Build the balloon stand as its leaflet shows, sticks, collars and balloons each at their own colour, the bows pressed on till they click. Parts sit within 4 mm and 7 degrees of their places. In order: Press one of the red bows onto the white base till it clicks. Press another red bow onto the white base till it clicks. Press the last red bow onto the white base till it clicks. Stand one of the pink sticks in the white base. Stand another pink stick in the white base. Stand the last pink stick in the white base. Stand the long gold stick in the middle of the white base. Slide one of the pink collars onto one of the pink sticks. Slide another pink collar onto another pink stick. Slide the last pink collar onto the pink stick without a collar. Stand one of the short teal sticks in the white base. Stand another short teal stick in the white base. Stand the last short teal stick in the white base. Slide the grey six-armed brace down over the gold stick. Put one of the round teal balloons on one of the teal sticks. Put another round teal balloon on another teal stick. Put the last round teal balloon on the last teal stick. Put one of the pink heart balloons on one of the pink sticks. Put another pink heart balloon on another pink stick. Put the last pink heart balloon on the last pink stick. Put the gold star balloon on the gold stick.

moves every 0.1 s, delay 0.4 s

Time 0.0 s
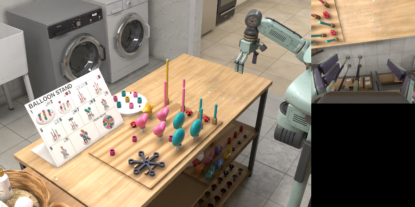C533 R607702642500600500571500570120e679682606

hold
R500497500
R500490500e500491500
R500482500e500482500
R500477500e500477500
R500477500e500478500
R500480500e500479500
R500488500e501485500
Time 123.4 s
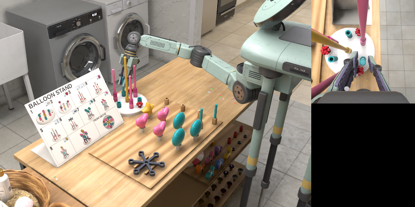C533 R454741678474591467421500561028e556703677

R500454500e494473492
R500444500e490468488
R503440499e490467486
R515443498e504470495
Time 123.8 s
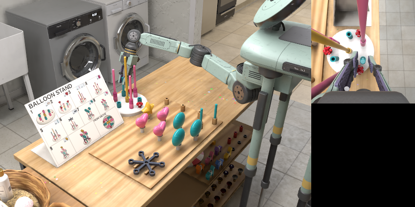C533 R454735678474591467421500561028e555698676

R531452496501500499500
R550471495504502496500
R560489493506502493500
R566502492507503490500e555495522
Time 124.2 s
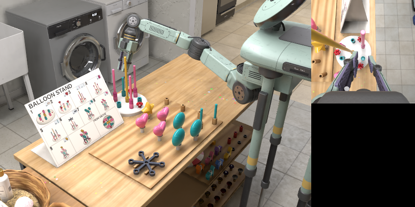C533 R455712678474591466421500561028e552685672

R568507492507503488500e553492516
R568509490508504487500e550489510
R566509486509504487500e547490506
R564509480509503488500e544490503
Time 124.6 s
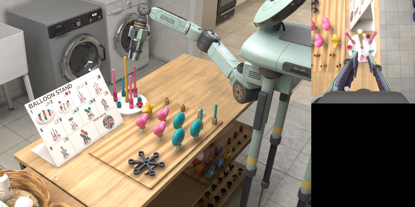C533 R475702675479594473423500563028e572681681

R562510473509503488500e540487499
R559510466509504488500e534485496
R553510459509504488500e525482493
R548510452510504488500e515478490
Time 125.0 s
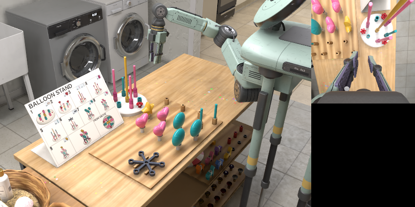C533 R502705670493599487427504568028e593677684

R541509448510504488500e503475488
R536509443510504488500e491471485
R531509441510504489500e475480490
R528510440509504490500e458493494
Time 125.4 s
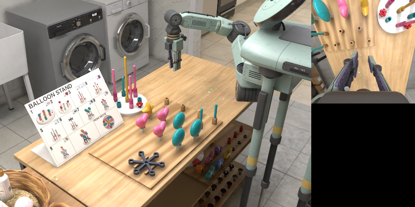C533 R526709656508600501432504573028e604669681

R526511441509504490500e447499494
R523514446508503492500e446500491
R521518452506502494500e447505491
R517523462502502496500e454513494
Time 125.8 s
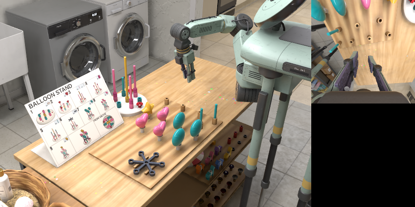C533 R540712633523596516437502577028e595661677

R512527473500501498500e462522499
R507527484e474521501
R504522492499500499500
R501513497
